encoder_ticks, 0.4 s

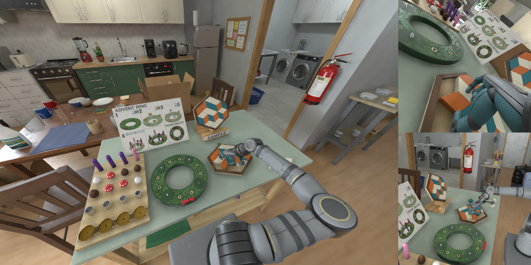R joints 108 76 89 111 -56 52 -33, 411 -201 837, -2 4 -100, 88 48 0, 28, tips 13 11 91, 14 66 92, 6 37 55. Torso joints 466. Base. Camera 19 125 1449, 72 -29 -63, -38 -93 0
3272,2916,3060,3313,1411,2645,1668,28,13,11,91,14,66,92,6,37,55,466,0,0,2048

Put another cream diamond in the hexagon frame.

3349,2908,3062,3236,1414,2659,1681,28,13,11,91,13,67,92,6,37,62,466,0,0,2048
